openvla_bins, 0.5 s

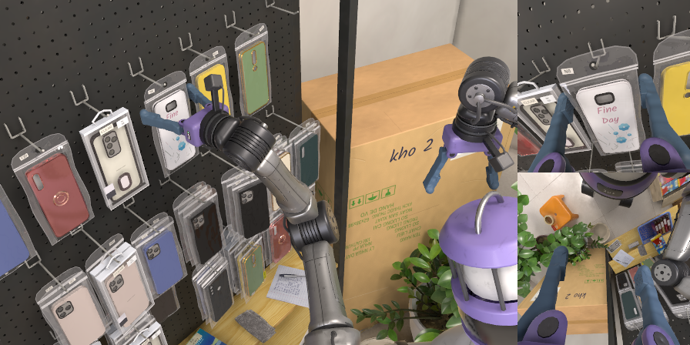R 370 19 975, 7 75 66, -100 6 4, 100. L -169 -130 1013, -73 -40 55, 68 -51 53, 97. Camera 1388, -7 -75 -66

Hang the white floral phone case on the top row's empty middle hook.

128 128 128 128 128 128 255 116 125 141 128 128 128 235
